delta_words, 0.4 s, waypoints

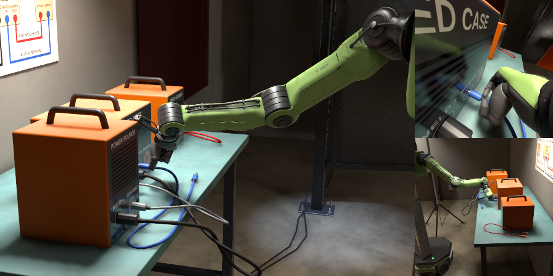R -151 540 1621, -33 94 8, 16 -3 99, 0, tips 16 34 107, 19 54 109, 6 45 63, -10 43 56. Base. Camera 588, 0 27 96, 100 -1 0

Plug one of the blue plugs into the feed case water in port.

R left 3 up 2 near 1 ccw 1t504515492i503488492m500499501r500500500 B500500500
